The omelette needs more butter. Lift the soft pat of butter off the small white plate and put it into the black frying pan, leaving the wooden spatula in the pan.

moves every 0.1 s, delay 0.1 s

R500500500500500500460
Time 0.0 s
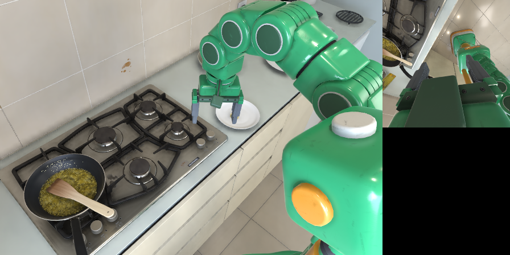C546 R522648392501600500600499503094e567579343

R504504508500499500460
R510511521500497500460
R515517533500495500464
R517521541500493500500
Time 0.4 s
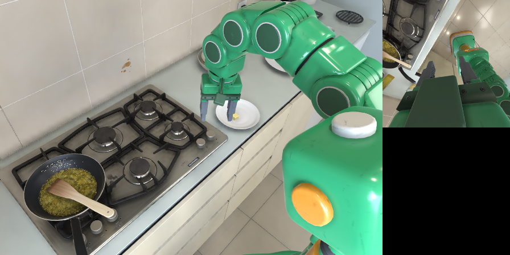C546 R525651398501600499600499506054e568580346

R518523545501493500500
R519524545501493500500
R520524544501493500500
R520524545501493500500
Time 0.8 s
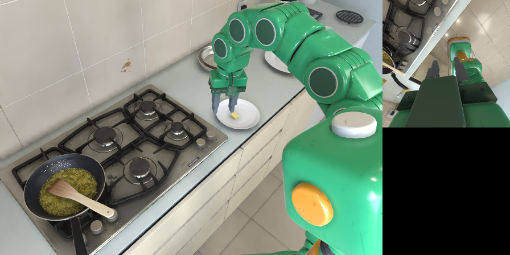C546 R531660415501600499599500516040e570584362

R519525545501493500500
R519527544501493500500
R519528543501493500500
R519528543501492500500
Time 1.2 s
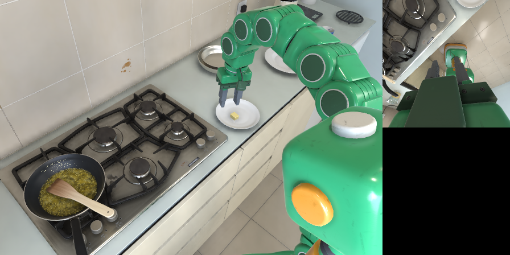C546 R540672437500600499596500527040e573591379

R518530543502493500500
R518530542502493500500
R518531541502493500500
R517532540501493500500
